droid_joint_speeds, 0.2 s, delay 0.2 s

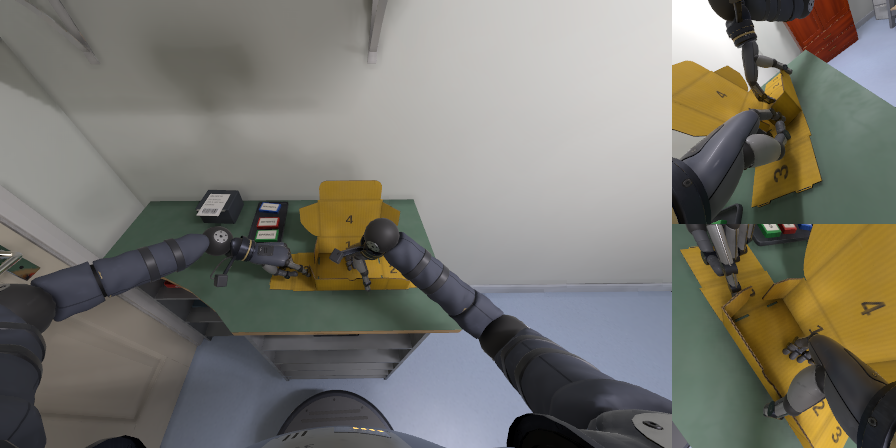R joints 32 22 -45 108 31 -96 28, 458 -82 882, -29 -12 -95, 88 36 -31, 83, tips 15 -2 124, 21 96 125, 4 95 125, -13 96 122, -27 97 106. L joints 60 50 -87 91 123 -41 -75, 479 126 867, 1 -25 -97, -6 97 -25, 0, tips 33 -78 95, 29 -109 121, 6 -40 64, -10 -38 59, -22 -37 54. Torso joints 751. Base. Head -2 47. Camera 126 -2 1462, 68 -3 -73, -4 -100 0

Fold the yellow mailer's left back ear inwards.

[0.00, 0.00, 0.00, -0.01, 0.00, 0.00, 0.00, 0.09, 0.000, 0.000, 0.000, 0.000, 0.000, 0.000, 0.005, 0.002, 0.000, 0.000, 0.000, 0.000, 0.000, 0.000, 0.000, 0.02, -0.19, -0.14, 0.08, -0.20, 0.25, 0.27, 1.00, 0.000, 0.000, 0.000, 0.000, 0.000, 0.000, 0.000, 0.000, 0.000, 0.000, 0.000, 0.000, 0.000, 0.000, 0.000, 0.000, 0.000, 0.000, 0.00, 0.00, 0.00]
